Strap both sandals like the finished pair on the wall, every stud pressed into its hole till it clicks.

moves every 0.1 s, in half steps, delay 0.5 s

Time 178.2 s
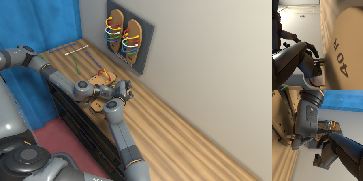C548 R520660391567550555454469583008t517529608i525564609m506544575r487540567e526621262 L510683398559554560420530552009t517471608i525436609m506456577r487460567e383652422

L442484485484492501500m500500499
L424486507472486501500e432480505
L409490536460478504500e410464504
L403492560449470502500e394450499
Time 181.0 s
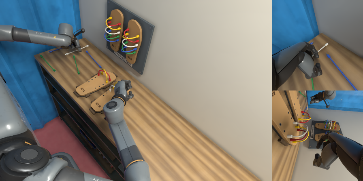C548 R520661391567550555454470583008t517529608i525564609m506544575r487540567e526621261 L435681494536593506559482421008t517471608i525436609m506456575r487460567e353627425

L508530515504488505500
L505522503
L503512499
hold
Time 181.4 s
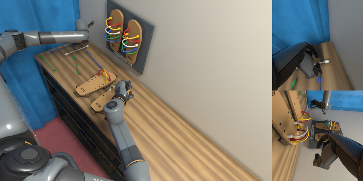C548 R520661391567550555454470583008t517529608i525564609m506544575r487540567e526621261 L437685512527594521588485454008t517471608i525436609m506456575r487460567e379635429

hold
hold
hold
hold
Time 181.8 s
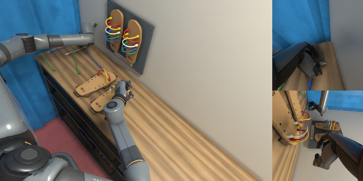C548 R520661391567550555454470583008t517529608i525564609m506544575r487540567e526621261 L438690514524594524590488459008t517471608i525436609m506456575r487460567e385638429

L500502496
L499504493503500499500
L497506494
L496508495
L498510499
L500512500
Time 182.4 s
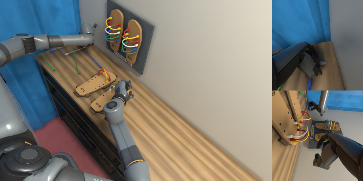C548 R520661391567550555454469583008t517529608i525564609m506544575r487540567e526621261 L438690514524594524590488459008t517471608i525436609m506456575r487460567e384638428

L501512498
L501512498
L500510500
L500500500
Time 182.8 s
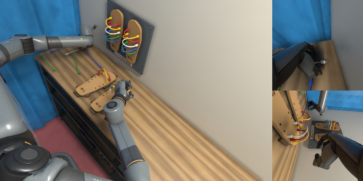C548 R520661391567550555454469583008t517529608i525564609m506544575r487540567e526621261 L437692513524594525590488459008t517471608i525436609m506456575r487460567e383639428

hold
hold
hold
hold
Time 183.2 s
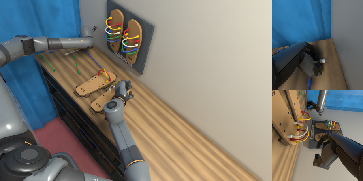C548 R520660391567550555454469583008t517529608i525564609m506544575r487540567e526621261 L437694513524594526590488459008t517471608i525437609m506456575r487460567e383640428

hold
L500502500t500499500i500502500
L498504499t500496500i500505500
hold
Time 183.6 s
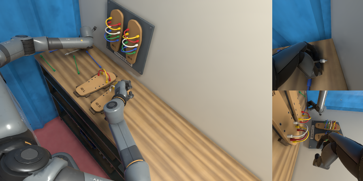C548 R520661391567550555454469583008t517529608i525564609m506544575r487540567e526621261 L438693513524594525590488458008t517471608i525437609m506456575r487460567e383640428

Li500505500
Lt500498500i500505500
Lt500498500i500505500
Lt500497500i500504500
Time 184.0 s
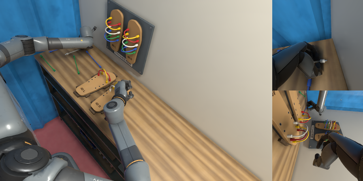C548 R520661391567550555454469583008t517529608i525564609m506544575r487540567e526621261 L437694513524594525590488458006t517470608i525438609m506456575r487460567e383640428

Lt500496500i500505500
L500502500
Lt500496500i500505499
Lt500495498i500505497m500500499
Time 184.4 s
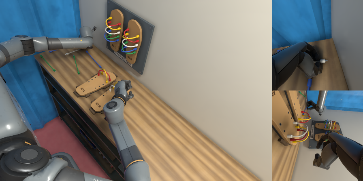C548 R520661391567550555454469583008t517529608i525564609m506544575r487540567e526621261 L437694513524594525590488458000t518466608i525445609m506456575r487460567e383640428

Lt502484491i499515489m500500497r500500498
L499498502t504474483i498522480r500500497
L499492502t505472481i498524478m500500497
L500484500t504474483i498523480m500500497r500500497
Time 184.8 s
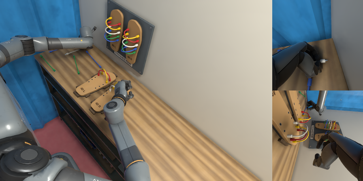C548 R520660391567550555454469583008t517529608i525564609m506544575r487540567e526621261 L437693513524594525590488458000t518465608i524448609m506456575r487460567e383640428

L500478500t503478486i499520484m500500497r500500497
L500474500t502482489i499517487m500500497r500500497
L500474500t501486492i499514491m500500497r500500497
L500484500t501487493i499513492m500500497r500500497
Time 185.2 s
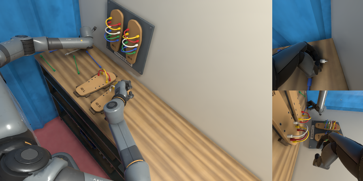C548 R520661391567550555454470583008t517529608i525564609m506544575r487540567e526621261 L437693513524594525590488458000t519463607i524449608m506456572r487460564e383639428

Lm500500497
Li499513491m500500497r500499498
Lt501486492m500500497r500499498
Lm500499498
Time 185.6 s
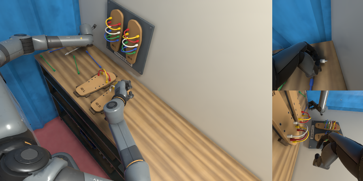C548 R520661391567550555454469583008t517529608i525564609m506544575r487540567e526621261 L438688513524594525590488458000t519463607i524449609m506456568r487460561e382638428

L500492500498504499500r500499499
L499480502498508499500r500498499
L495472504497522496500
L494468506495542493500
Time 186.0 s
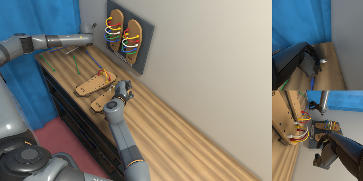C548 R520661391567550555454469583008t517529608i525564609m506544575r487540567e526621261 L437687513524594525590488458000t518463608i524449609m506456565r487459558e382638428

L494468506497560492500t501485492i499515490
L499468502506570494500e423470496
L507470495512576499500t502482489i499517487e429464494
L515468488520576506500t503479487i499519485
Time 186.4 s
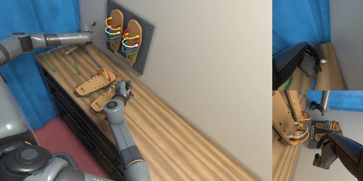C548 R520661391567550555454469583008t517529608i525564609m506544575r487540567e526621261 L437684513527594522586487451000t519463608i524449609m506455564r486457556e379636429

L523470483527574510500t503476485i498521482
L527474474530572511500t504474482i498523479
L531476467535570516500t504472480i498525477
L533480459538566518500
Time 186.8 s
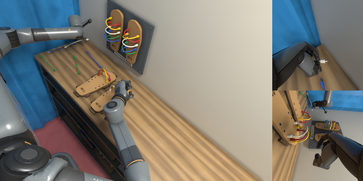C548 R520660391567550555454469583008t517529608i525564609m506544575r487540567e526621261 L438677513537593508551487415000t519463608i524449609m506455564r486457556e363630428

L537484452540564519500
L539488444542564520500
L541492436544562519500
L543494428544562519500
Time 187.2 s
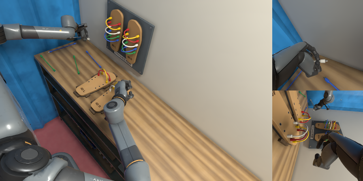C548 R520661391567550555454469583008t517529608i525564609m506544575r487540567e526621261 L443671508531594510498512401000t519463608i524449609m506455564r486457556e353624425

L542496420546560520500e484494492
L541498413547560518500
L541502402549560515500
L538502394550558513500
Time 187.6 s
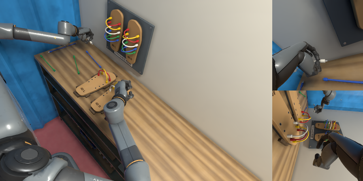C548 R520661391567550555454469583008t517529608i525564609m506544575r487540567e526621261 L452668496525593528450537422000t519462608i524449609m506455564r486457556e347621423

L533502386553556512500
L530502383552556509500
L526502382550554508500
L521500384549550506500
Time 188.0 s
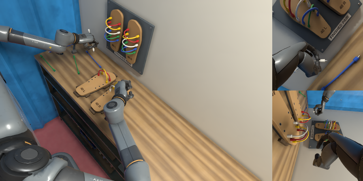C548 R520661391567550555454469583008t517529608i525564609m506544575r487540567e526621261 L461667477530582548417548470000t519462608i524449609m506455564r486457556e343622420

L515500404540540501500
L510500435527526501500
L507500465514514499500
L504498488505506498500t504474482i498524479
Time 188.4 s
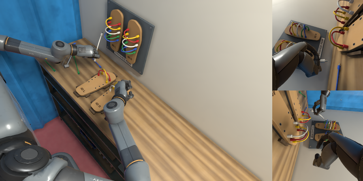C548 R520661391567550555454469583008t517529608i525564609m506544575r487540567e526621261 L469668451547563561412541525000t519462608i524449609m506455564r486457556e339631416

Lt503478486i499521483m500499498r500499499
Lt502481489i499518487r500499498
L500500500t501485492i499514490
Lt501486492r500501500
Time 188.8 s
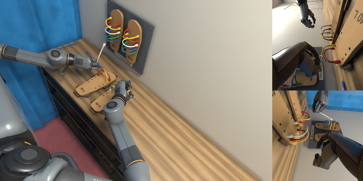C548 R520660391567550555454469583008t517529608i525564609m506544575r487540567e526621261 L471667435560549563421531552000t519462608i524449609m506455564r486457556e337639411

Lm500501501r500500501
hold
Lr500500501
hold
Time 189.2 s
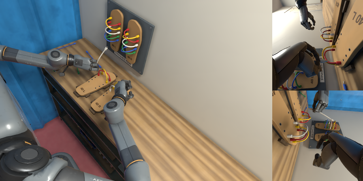C548 R520661391567550555454469583008t517529608i525564609m506544575r487540567e526621261 L471667435561549563421531553000t519463608i524449609m506454562r486456555e337639411

hold
hold
L500516500
L503532499
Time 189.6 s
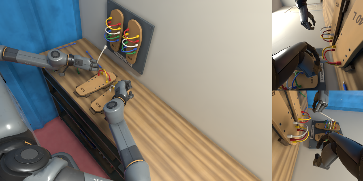C548 R520661391567550555454469583008t517529608i525564609m506544575r487540567e526621261 L471667435561549563421531553000t519463608i524449609m506455563r486457556e337639411

L503544499497500501500
L503550499
L500540500
L500522500
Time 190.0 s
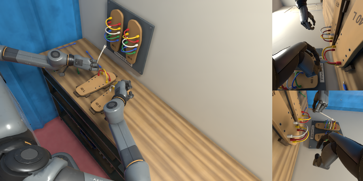C548 R520661391567550555454469583008t517529608i525564609m506544575r487540567e526621261 L471668435561549563421531553000t519463608i524449609m506455563r486457556e337641410

L500512500
L500510500
L500508500
L500508500
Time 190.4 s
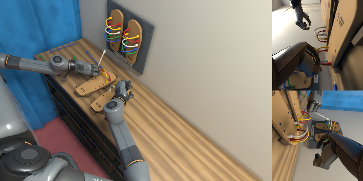C548 R520661391567550555454470583008t517529608i525564609m506544575r487540567e526621261 L472678435561550562421531552000t519463608i524449609m506455563r486457556e338651405

L500508500
L498508499
L496506500498500504500t502483490i499516488m500500501
L492506498495500504500t502480488i498518485
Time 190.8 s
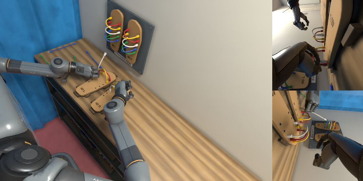C548 R520661391567550555454469583008t517529608i525564609m506544575r487540567e526621261 L472680435561550562421531553000t519463608i524449609m506455563r486457556e339653403

L490510497495500504500t503478486i499521483
L490512497495500504500t503475483i498523480
L494512499495500504500t504473481i498524478
Lt504472480i498525476
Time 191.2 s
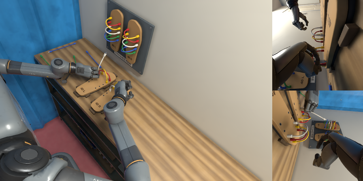C548 R520660391567550555454469583008t517529608i525564609m506544575r487540567e526621261 L472681435560550562421531552000t519463608i524449609m506455563r486457556e339653403

hold
hold
hold
hold
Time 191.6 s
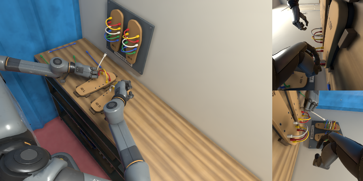C548 R520660390567550555454469583008t517529608i525564609m506544575r487540567e526621261 L470681434559553560420530551000t519462608i524449609m506455564r486457556e338649406

L497516505
L497520505
L497524505
L498520504
